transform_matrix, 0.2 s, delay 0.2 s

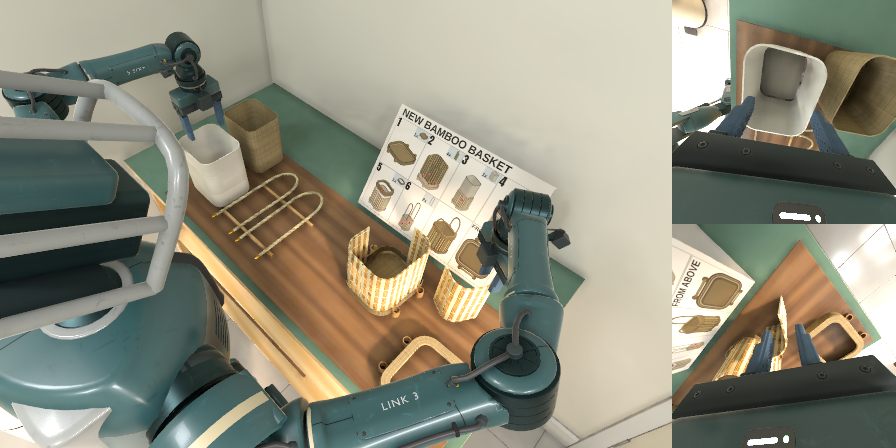R 589 -262 193, 1 -1 -100, -53 -85 0, 31. L 432 498 222, -1 -1 -100, 100 0 -1, 78. Base. Camera 73 -358 901, 43 45 -78, 72 -70 0
right matrix: 0.850 -0.527 0.013 0.589 -0.527 -0.850 -0.009 -0.262 0.015 0.001 -1.000 0.193; gripper: 0.031
left matrix: -0.004 1.000 -0.010 0.432 1.000 0.004 -0.009 0.498 -0.009 -0.011 -1.000 0.222; gripper: 0.078
base: 0.000 0.000 0.000

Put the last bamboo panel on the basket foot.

right matrix: 0.860 -0.511 0.000 0.588 -0.511 -0.859 -0.008 -0.256 0.004 0.007 -1.000 0.148
left matrix: -0.004 1.000 -0.010 0.432 1.000 0.004 -0.009 0.498 -0.008 -0.011 -1.000 0.222
